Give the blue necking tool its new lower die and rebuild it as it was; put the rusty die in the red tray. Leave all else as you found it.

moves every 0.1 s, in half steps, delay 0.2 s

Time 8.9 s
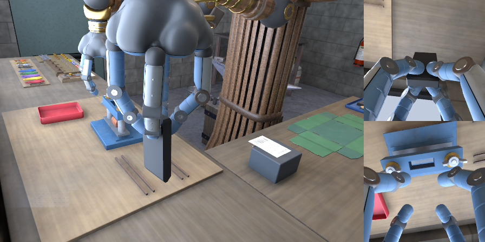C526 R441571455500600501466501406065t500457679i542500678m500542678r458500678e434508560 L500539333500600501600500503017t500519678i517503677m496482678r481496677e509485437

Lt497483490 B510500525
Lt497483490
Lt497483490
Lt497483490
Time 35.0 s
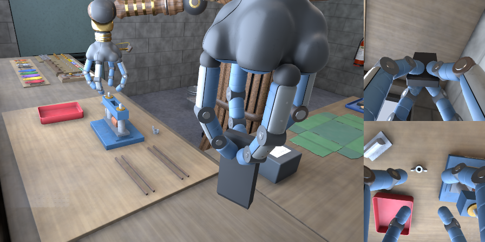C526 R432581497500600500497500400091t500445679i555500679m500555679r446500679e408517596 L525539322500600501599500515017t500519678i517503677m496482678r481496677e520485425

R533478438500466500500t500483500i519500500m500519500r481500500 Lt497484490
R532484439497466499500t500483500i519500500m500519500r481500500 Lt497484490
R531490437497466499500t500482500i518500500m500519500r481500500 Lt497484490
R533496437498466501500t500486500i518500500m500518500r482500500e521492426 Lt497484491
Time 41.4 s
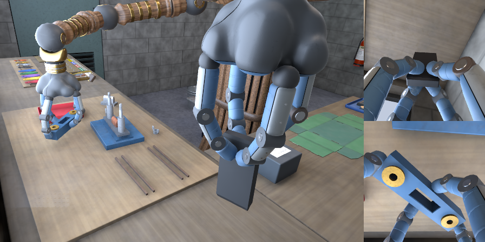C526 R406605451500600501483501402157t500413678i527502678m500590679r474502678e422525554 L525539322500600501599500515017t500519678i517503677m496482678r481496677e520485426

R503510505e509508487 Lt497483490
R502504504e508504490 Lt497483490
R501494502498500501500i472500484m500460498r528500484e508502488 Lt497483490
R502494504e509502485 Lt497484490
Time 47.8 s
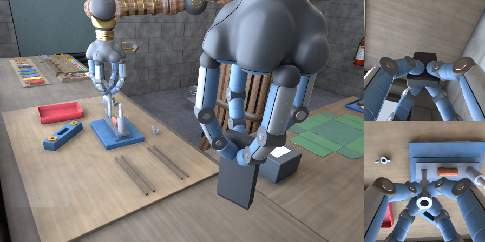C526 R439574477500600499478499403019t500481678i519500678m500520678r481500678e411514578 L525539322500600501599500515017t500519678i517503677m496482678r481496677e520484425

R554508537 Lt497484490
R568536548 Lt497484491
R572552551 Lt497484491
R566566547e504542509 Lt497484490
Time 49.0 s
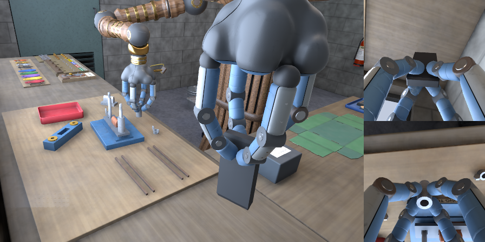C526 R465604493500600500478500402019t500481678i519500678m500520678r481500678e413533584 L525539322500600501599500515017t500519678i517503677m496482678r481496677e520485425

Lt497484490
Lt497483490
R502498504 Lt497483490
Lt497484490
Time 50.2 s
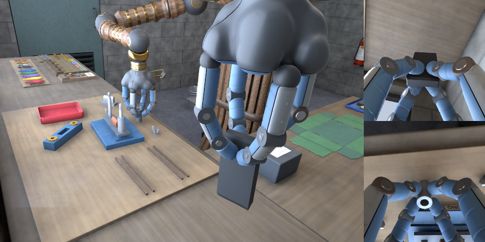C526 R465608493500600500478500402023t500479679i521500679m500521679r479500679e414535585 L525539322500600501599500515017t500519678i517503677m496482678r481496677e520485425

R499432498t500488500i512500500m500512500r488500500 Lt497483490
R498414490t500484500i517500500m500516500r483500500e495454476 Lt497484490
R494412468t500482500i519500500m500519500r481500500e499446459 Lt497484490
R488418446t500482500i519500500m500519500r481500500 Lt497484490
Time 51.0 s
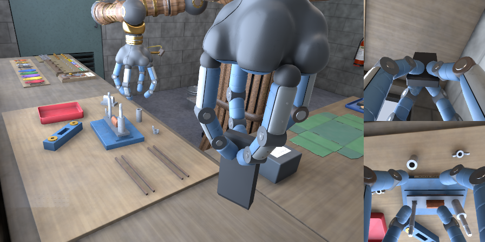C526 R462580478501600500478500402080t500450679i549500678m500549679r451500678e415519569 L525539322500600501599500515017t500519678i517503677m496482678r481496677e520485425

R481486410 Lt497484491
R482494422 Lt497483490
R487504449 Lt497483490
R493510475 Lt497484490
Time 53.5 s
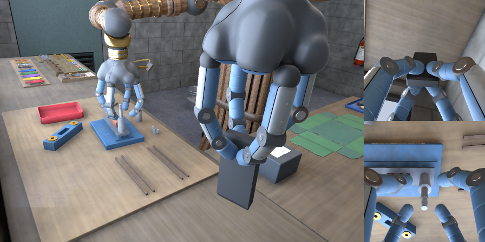C526 R455593452500600501479501402054t500464679i538500679m500538679r462500679e424523551 L525539322500600501599500515017t500519678i517503677m496482678r481496677e520485426

Rt500512500i488500500m500488500r512500500 Lt497484490
R502498504t500511500i488500500m500488500r512500500 Lt497484490
Rt500505500i488500500m500489500r512500500 Lt497484491
Rt500500499i494500499m500494499r506500499 Lt497484491
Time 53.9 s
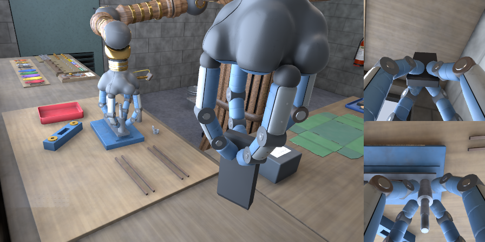C526 R455598452500600500479500402025t500479679i525500679m500524679r475500679e424525552 L525539322500600501599500515017t500519678i517503677m496482678r481496677e520485426

Rt500504498i497500498m501496498r502500499 Lt497484490
R499490503t500508496i493500495m501493495r506501496 Lt497484490
R500474504t500511495i488500493m501489493r510501494 Lt497483490
R500448504t500511494i486500492m501486492r512501493e497470495 Lt497484490
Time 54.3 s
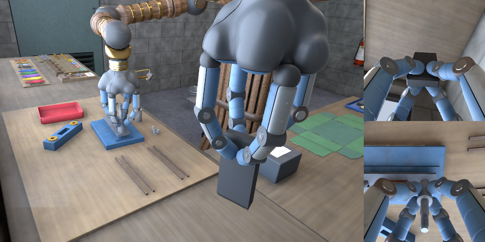C526 R455597452500600500479500402020t500480680i521500680m499520680r480499680e424525552 L525539322500600501599500515017t500519678i517503677m496482678r481496677e520485426

R501424502t500511495r511500494e497456493 Lt497484490
R501406502i486500493e499456489 Lt497484490
R501398502e501456488 Lt497484491
R496410500e501454488 Lt497484491
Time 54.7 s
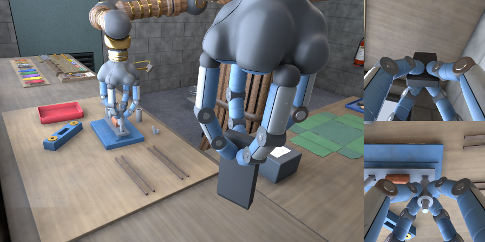C526 R455585452500600500479500402018t500482679i520500679m499520679r482500678e423517551 L525539322500600501599500515017t500519678i517503677m496482678r481496677e520485426

R488436499e502466490 Lt497484491
R466472489e505488491 Lt497484490
R440506479500502500500e507502490 Lt497483490
R426536472e509514487 Lt497483490
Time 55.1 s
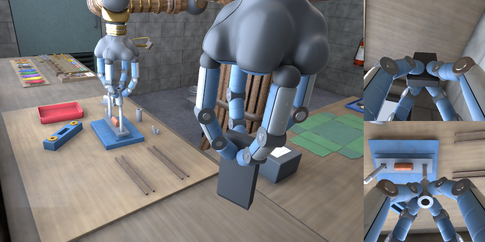C526 R453569451500600500479500402018t500482679i520500679m499520679r482499678e422510550 L525539322500600501599500515017t500519678i517503677m496482678r481496677e520484426

R423552471m503486493r510501494e512522483 Lt497484490
R428564473e516530477 Lt497484490
R439576477498500501500e518538481 Lt497484490
R456588485e517542485 Lt497484490
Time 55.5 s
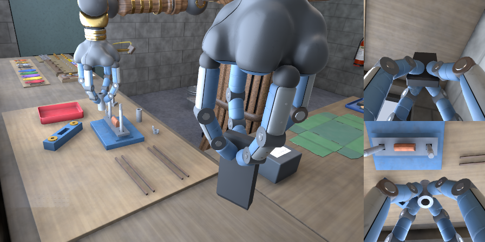C526 R437578444501600501478501402018t500483679i520500679m499520679r482500678e424514548 L525539322500600501599500515017t500519678i517503677m496482678r481496677e520485426

R468592493e518546483 Lt497484491
R483584497e518544483 Lt497484491
R496570502e515538489 Lt497484490
R502548504e512528492 Lt497484490
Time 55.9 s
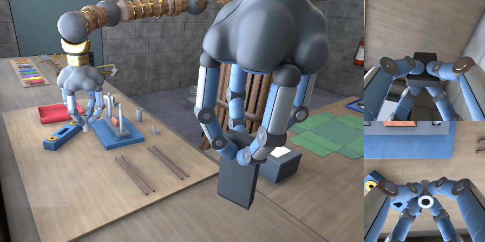C526 R428598441501600501478501402018t500483679i520500679m499520679r482500678e427523545 L525539322500600501599500515017t500519678i517503677m496482678r481496677e520485426

R503530505 Lt497483490
R500512504 Lt497484490
R500504504 Lt497484490
Rm504486493r510501496 Lt497484490
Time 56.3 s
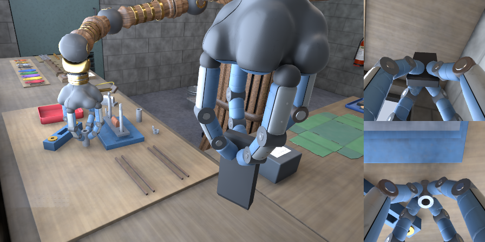C526 R427608440500600500478500402018t500483679i520500679m499520679r482500678e428527545 L525539322500600501599500515017t500518678i517503677m496482678r481496677e520484426

R502500504 Lt497484491
Rt500509496i488500494m504487494r509501496 Lt497484491
Rt500504498i494500497m501494497r504501498 Lt497484491
R502500504t500499500i500501500m499500500r500500499 Lt497484490
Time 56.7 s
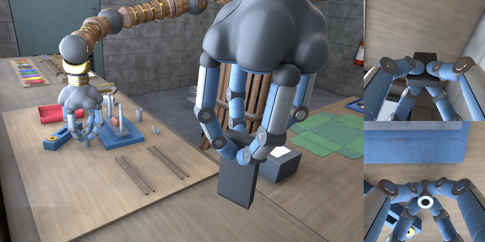C526 R427608440500600500478500402018t500483679i520500679m499520679r482500679e428527545 L525539322500600501599500515017t500519678i517503677m496482678r481496677e520485426

R502498504i501500500m500501500r499500500 Lt497483490
Rt500498500i502500500m500502500r498500500 Lt497483490
R502486504t500498499m500502499r498500499 Lt497484490
R502468504t500496499i504500499m500504499r496500499 Lt497484490
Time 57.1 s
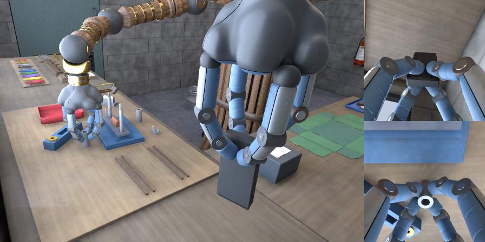C526 R427608440500600500478500402021t500481680i522500680m499522680r481500679e428527545 L525539322500600501599500515017t500519678i517503677m496482678r481496677e520485426

R503442505t500490500i509500500m501508500r490500500 Lt497484490
R504418509t500486500i513500500m501513500r485500501e494462496 Lt497484490
R516408521t500483500i517500500m501516500r482500501e486454508 Lt497484491
R531410539t500483500i518500500m501518500r481500501e481460520 Lt497484491
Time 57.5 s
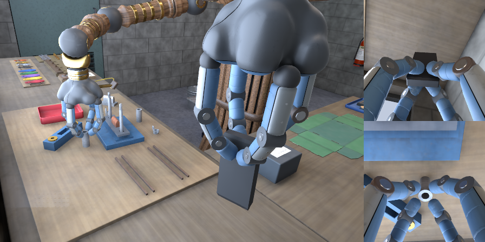C526 R427599441500600500478500402034t500474679i527500679m499527679r474500678e426522546 L525539322500600501599500515017t500519678i517503677m496482678r481496677e520485426

R543424555t500484500i517500500m500517500r482500500e476476535 Lt497484490
R553440568i510500500m500511500r489500500e475482538 Lt497484490
R558458574i505500500 Lt497484490
R560470574 Lt497484490
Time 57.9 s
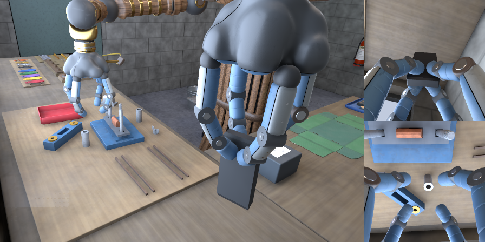C526 R433582448499600499478499402070t500455679i545500679m500545679r455500679e422515553 L525539322500600501599500515017t500519678i517503677m496482678r481496677e520484426

R549488559 Lt497484491
R530504537 Lt497484491
R513508518 Lt497484490
R507506510502498499500e501498497 Lt497484490
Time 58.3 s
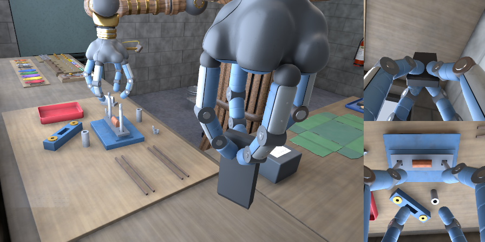C526 R446576463499600499478499402081t500450679i550500679m500550679r450500679e416515563 L525539322500600501599500515017t500519678i517503677m496482678r481496677e520485425

Re502496495 Lt497484490
Lt497484490
Lt497484491
Lt497484491
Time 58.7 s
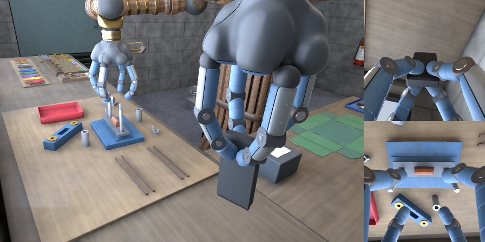C526 R447577464500600500479500402081t500450679i550500679m500550679r450500679e416515564 L525539322500600501599500515017t500519678i517503677m496482678r481496677e520485425

Lt497484491
R500514504 Lt497484490
R500536504499500498500 Lt497483490
R500564504 Lt497483490
R500590504e509552500 Lt497484490
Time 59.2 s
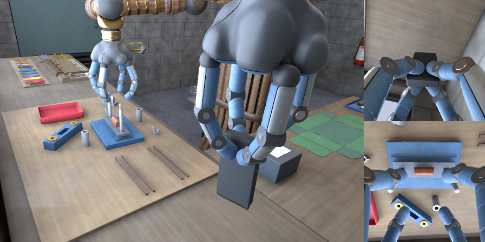C526 R447580464500600500479500402081t500450679i550500679m500550679r450500679e416518564 L525539322500600501599500515017t500519678i517503677m496482678r481496677e520485426

R500598504e511552499 Lt497484490
R500590504e511546499 Lt497484490
R502568504e510536498 Lt497484490
R504540505 Lt497484491
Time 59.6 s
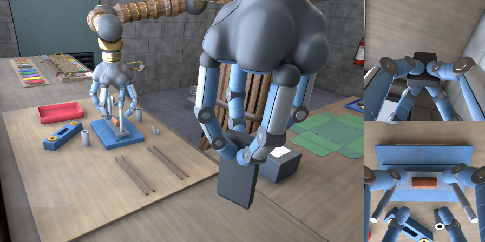C526 R447599464501600500479501402081t500450679i550500679m500550679r450500679e418528565 L525539322500600501599500515017t500519678i517503677m496482678r481496677e520485426

R502516504 Lt497484491
R500504504 Lt497484490
Lt497484490
Lt497484490
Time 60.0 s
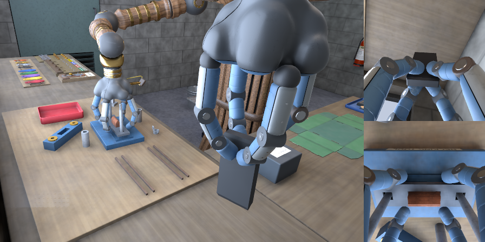C526 R447608464500600500479500402081t500450679i550500679m500550679r450500679e419531565 L525539322500600501599500515017t500519678i517503677m496482678r481496677e520485426

Lt497484490
Lt497484491
Lt497484491
R503498501 Lt497484490
Lt497484490
Lt497484490
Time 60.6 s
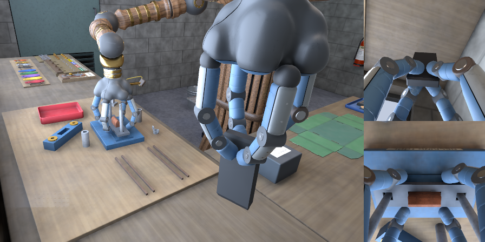C526 R447608464500600500479500402081t500450679i550500679m500550679r450500679e419531565 L525539322500600501599500515017t500519678i517503677m496482678r481496677e520485426

Lt497484490
Lt497484491
Rt500504500i496500500m500496500r504500500 Lt497484491
R498498505t500510500i490500500m500490500r509500500 Lt497484491
R498500505t500512500i488500500m500488500r512500500 Lt497484490
R500502504t500513500i488500500m500488500r512500500 Lt497483490
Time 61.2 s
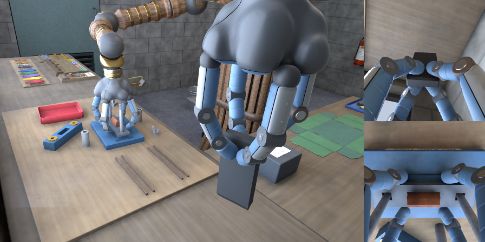C526 R447608464500600500479500402073t500454679i547500679m500547679r453500679e419531565 L525539322500600501599500515017t500519678i517503677m496482678r481496677e520485426

R499502503t500502499i498500499m500498499r502500499 Lt497483490
R499506503t500506496i492501496m501492496r508499496 Lt497484490
Rt500510494i486502493m501485493r514499493 Lt497484490
R499506503t500513495i484502493m501483493r517499493 Lt497484490
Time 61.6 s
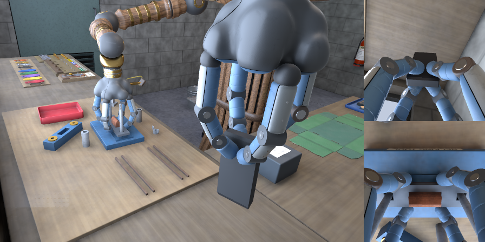C526 R447608465500600500479500402064t500458679i541499679m499542679r458501679e419532565 L525539322500600501599500515017t500519678i517503677m496482678r481496677e520485425

R499500503i486503494m502485494r514497494 Lt497484490
R498488501498502501500t500511496i487504495m504487495r513495495 Lt497484491
R500464500i488505496m506488496r512494496 Lt497484491
R499430503e493464494 Lt497484490
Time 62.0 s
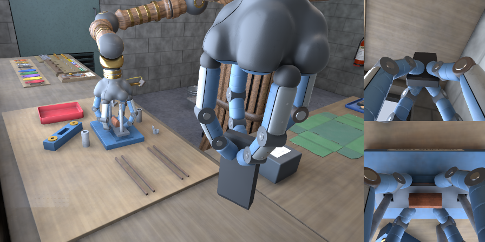C526 R447608465501600501478501402059t500459678i538497677m497539677r461503677e419532565 L525539322500600501599500515017t500519678i517503677m496482678r481496677e520485425

R499406503t500512496i487507496r512492496e490448493 Lt497484490
R499388503e492442488 Lt497484490
R501384502i487508494m507489495r512491495e495446489 Lt497484490
R504394498500498500500e499448483 Lt497484491
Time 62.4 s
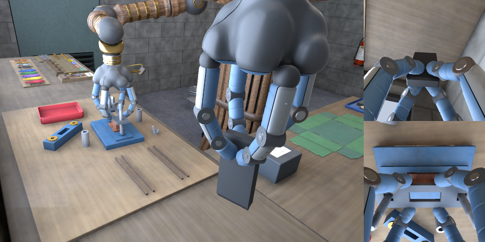C526 R447594465500600500478500403059t500460678i538497678m497538677r461503677e417525565 L525539322500600501599500515017t500519678i517503677m496482678r481496677e520485426

R514412492t500511495i487508494m508488495r512489495e505456473 Lt497484491
R537438476500498500500e517468455 Lt497484491
R559466460500496500500i488509495m509488496r513488495e527480439 Lt497484490
R575496448e540502424 Lt497484490
